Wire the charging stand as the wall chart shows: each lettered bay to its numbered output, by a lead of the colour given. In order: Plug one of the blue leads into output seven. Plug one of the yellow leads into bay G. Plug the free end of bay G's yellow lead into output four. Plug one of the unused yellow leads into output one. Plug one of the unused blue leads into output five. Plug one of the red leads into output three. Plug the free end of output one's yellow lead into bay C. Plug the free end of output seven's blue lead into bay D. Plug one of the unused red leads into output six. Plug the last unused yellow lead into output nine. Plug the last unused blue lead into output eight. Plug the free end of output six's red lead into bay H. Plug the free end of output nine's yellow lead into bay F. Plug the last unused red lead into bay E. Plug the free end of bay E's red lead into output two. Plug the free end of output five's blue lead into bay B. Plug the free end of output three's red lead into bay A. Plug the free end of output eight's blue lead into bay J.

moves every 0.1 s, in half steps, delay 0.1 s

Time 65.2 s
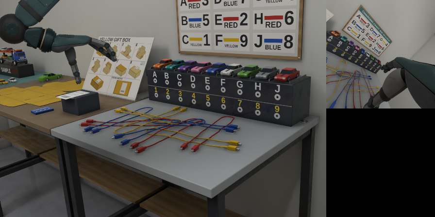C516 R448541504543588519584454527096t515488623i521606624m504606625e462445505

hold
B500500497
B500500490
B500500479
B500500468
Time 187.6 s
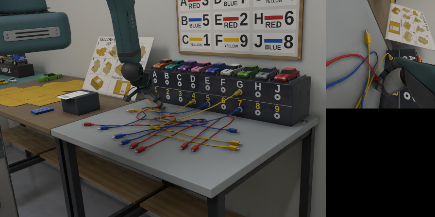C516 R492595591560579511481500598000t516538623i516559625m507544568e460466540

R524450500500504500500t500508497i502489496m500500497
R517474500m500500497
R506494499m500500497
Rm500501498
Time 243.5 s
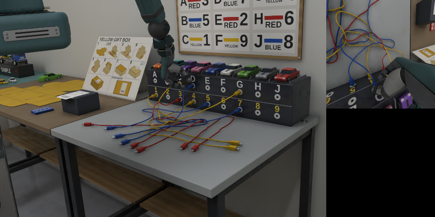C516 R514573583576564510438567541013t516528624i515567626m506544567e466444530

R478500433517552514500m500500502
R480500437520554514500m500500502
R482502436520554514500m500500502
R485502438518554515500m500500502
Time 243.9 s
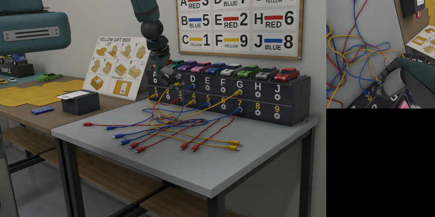C516 R509573569570571493452555568012t515528624i515566626m506543572e466438527

R488502438520554517500m500500502
R492500438521554515500
R494500435521554515500
R498500437520554514500
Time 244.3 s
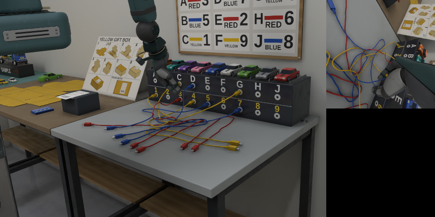C516 R506573557559579480474541587012t515528624i515566626m506543574e469434523

R502500438520554514500
R504500439521554512500
R506498439522554513500
R509498438522554511500
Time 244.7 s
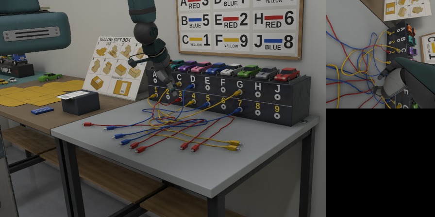C516 R505574543539588473511525596012t515528624i515566626m506543574e473432517

R512498438522554511500
R512500438522554511500
R511500439522554511500
R509500438523554509500
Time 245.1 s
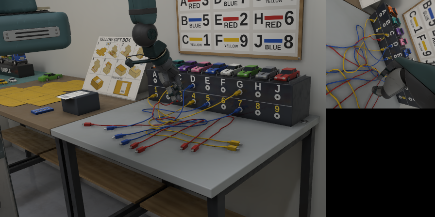C516 R505573532523594475542513590012t515528624i515566626m506543574e478431511

R512498438523554509500
R510498436523554509500
R510500436524554507500
R509502438525552506500
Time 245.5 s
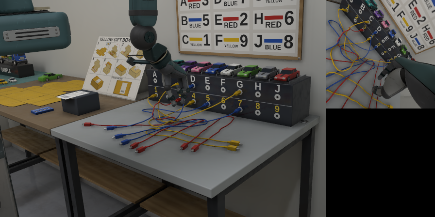C516 R507573519507599488576503565012t515528624i515566626m506543574e483432503

R508504437525552506500
R508506437525552506500
R508508437527554504500
R508514437527554504500
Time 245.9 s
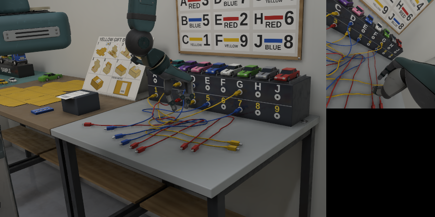C516 R508574507501600505594497533012t515528624i515566626m506543574e489435495

R506520439528552502500
R504526442528552502500
R506532443529552501500
R506538443527548500500
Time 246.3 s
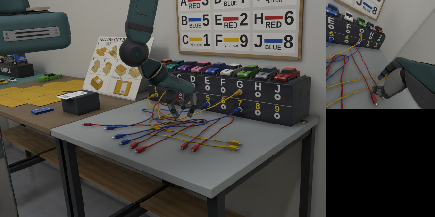C516 R509578496504597525600497495012t515528624i515566626m506543574e496442486

R505540447523542499500
R504528466513526499500
R502512484
hold
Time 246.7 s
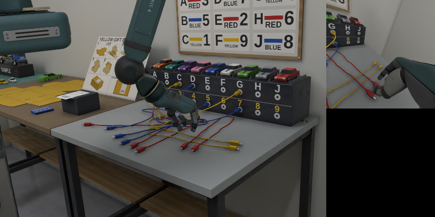C516 R510585488513592538594500467012t515528624i515566626m506543574e501453478

hold
R500500500500500500500
R500500500
R497512508t500501500i500499500
R493536520503496500500
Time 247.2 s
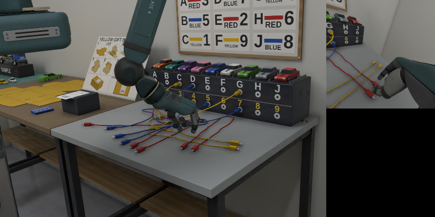C516 R510585487513592538594500466012t515528624i515566626m506543574e501454478

R490552525504496498500
R492552519
R496544509
R498534503500500500500
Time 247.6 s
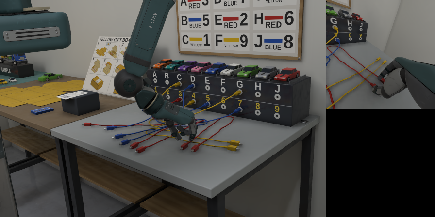C516 R509594491513591540595500468011t515529624i515565626m506543574e502464481

R499522502500500500500
R500510500
hold
hold
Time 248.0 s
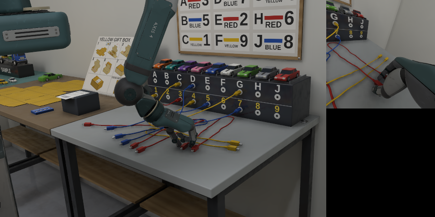C516 R509598491514590541595500468010t516529624i515565626m506543574e503469482

Rt499504500i500494500
hold
Ri500493500
Rt500504500i501492499
Rt500504500i501491499
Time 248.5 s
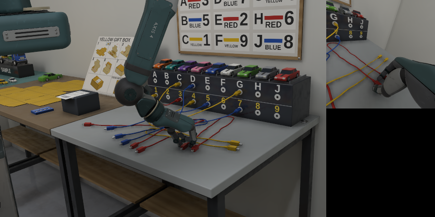C516 R509598491514590541595499468006t515532624i515562626m506543574e503469482

Rt500504500i501491499
Rt499500500i501494499
Rt500504498i501492497m500500499
Rt500506498i501490496m500500497
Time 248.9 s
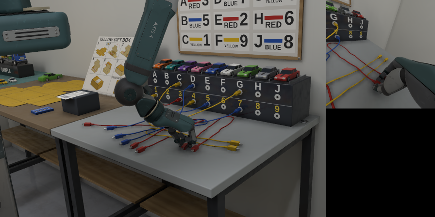C516 R509598491514590541595499468002t515534625i516558627m506543574e503469482

Ri501491497
R498506503492490504500t500507498i501491497m500500497
R499506504477474508500m500500497
R501504506467462509500
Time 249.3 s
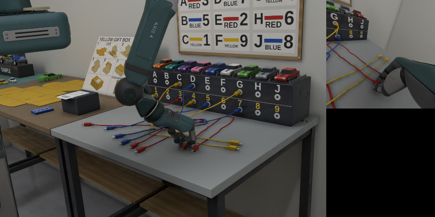C516 R509598491513591539595500470001t516534624i516557626m507544571e503468482

R500504507464456506500m500500497
R499504509465454505500
R499504509464452502500m500500497
R499506509467452499500
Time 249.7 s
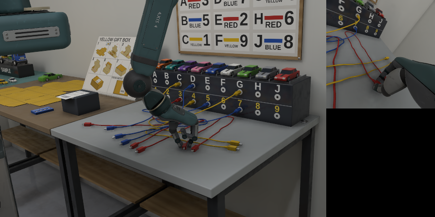C516 R509598491501598518600500499001t516534624i516557626m507544568e502461484

R497506508467452494500
R494506508469452493500m500501498
R494506508469450493500
R493508507469452488500
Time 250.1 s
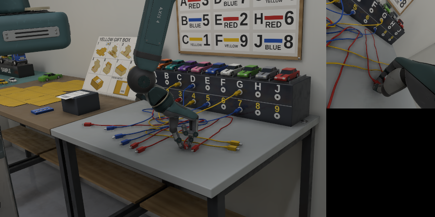C516 R510598492503600495595499532001t516534624i516556626m507544566e501459486

R491508506469452485500
R491510506471452482500
R489510505471454479500
R488510504471456475500
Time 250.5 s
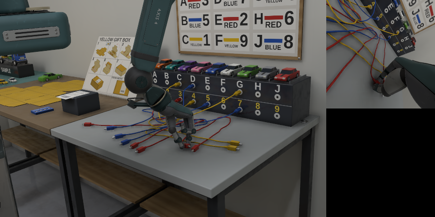C516 R509598492518596477579499561002t516534624i516556626m507545565e500461490

R489512502471458472500
R489512502473460469500
R489512502474464464500
R492512501479472471500
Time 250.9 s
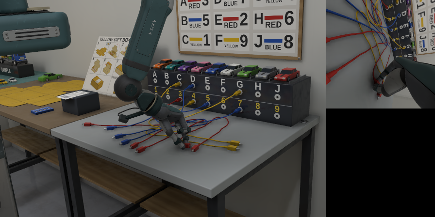C516 R509598492545584469558499582002t515534624i516556626m507545565e500469493

R494510501489486485500
hold
hold
hold
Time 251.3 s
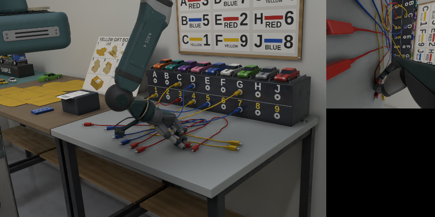C516 R508598492560573468547499588002t515534624i516556626m507545565e499476495

R500488500t501511497i502490497
R500468503498498503500t502519494i503483494m500499501
R507448515499496502500t502523491i504477490m500499500
R509444521500494500500t502516495i503484494m500500499
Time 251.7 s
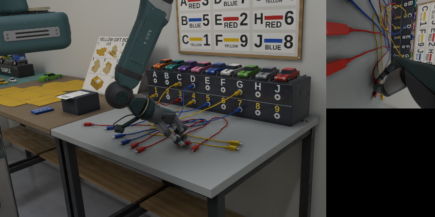C516 R508595493560574468547500588001t515535624i516556626m507545565e499473495

R508462516t502512496i502487495m500501498
R504486508
hold
R500500500
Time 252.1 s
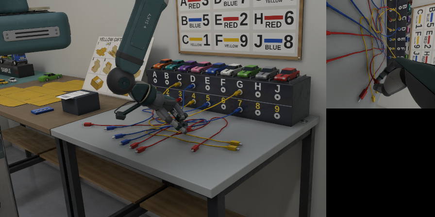C516 R510588496560574470545500589001t515535624i517556626m507545563e498464497

R502496504497498500500
R510476524488486504500
R522456549475472507500
R529452567469464510500t503514496i502486495
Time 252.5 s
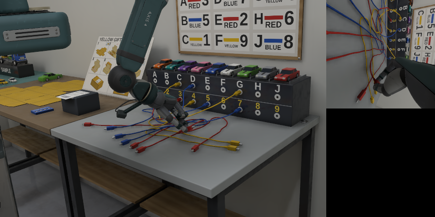C516 R510587497561574470543502590001t515535624i517556626m507545563e497460498

R531458573469462510500
R532472579470462511500t503517495i502483494
R535484583471462509500t503519493i502480492
R535492586471460509500t504521492i503478490
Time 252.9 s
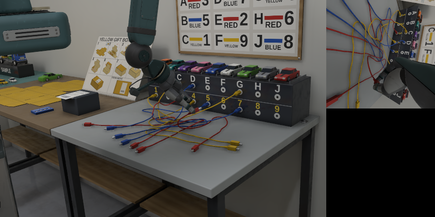C516 R517578512564571470515526595001t515535624i517557626m507545563e489442504

R534496587471460509500t505524490i505476489
R536500589471460509500t505526489i505474488
R534504590473460508500
R534514590471460509500
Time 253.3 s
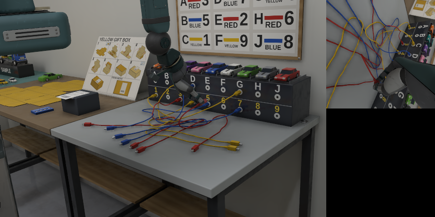C516 R525577529568568474487546588000t515535624i516556626m507545563e483438510

R532528586473460510500
R531548578473462510500
R528560564476464510500
R528556554481470506500
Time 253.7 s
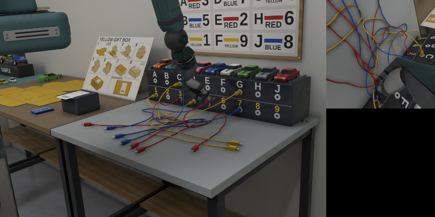C516 R533582546570569480461560570000t515536624i516556626m507545563e482447517

R530544548487478505500
R528528540
R523516531499496502500
R512508518
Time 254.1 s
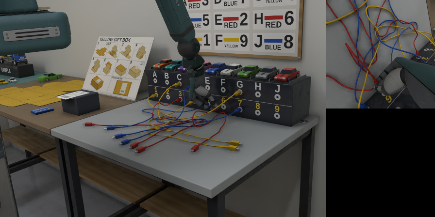C516 R539592556570570484448565556000t515536624i516556626m507545563e483461520

hold
Rt504519493i503480492m500500499
Rt503512496i502487495
hold
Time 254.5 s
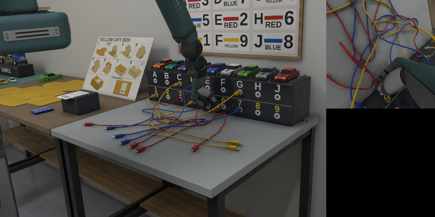C516 R540593559570570485448565555000t515536624i517556626m507545563e483463521

hold
hold
R501500498500500500500
hold
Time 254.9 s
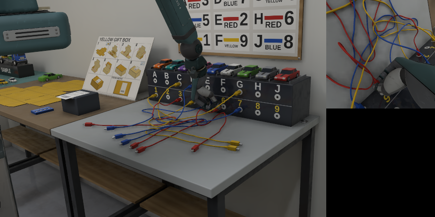C516 R540593559570570485448565556001t516535624i516556626m507545562e483463521

R502500501497498500500
R505500503492492504500
R508502506491488506500
R510502507
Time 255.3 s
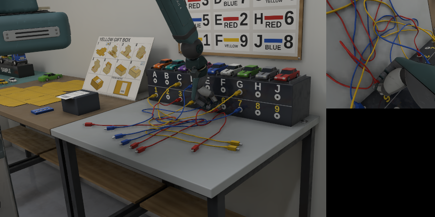C516 R541593559570570485446565553001t516535624i516556626m507545562e483464521

R507500507
R507500507
R507500507500498500500
R509498509499498502500
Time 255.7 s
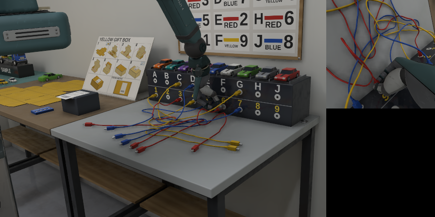C516 R543593560569571485443566549001t516535624i516556626m507545562e483467521

R510496507t502514495
Rt502517494i503484494
Rt502519493i503481492
Rt502521492i503478491
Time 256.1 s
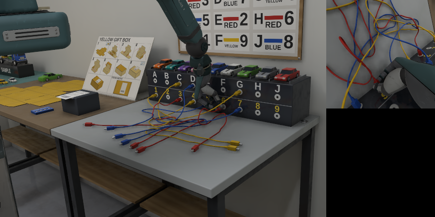C516 R543593561568571485442566548001t517535624i516557626m507545562e483468521

Rt502523490i504476489
R507498505500500500500t503531485i506468483m500500501
R509498509498500503500t504533484i505466481
R514496512495502507500
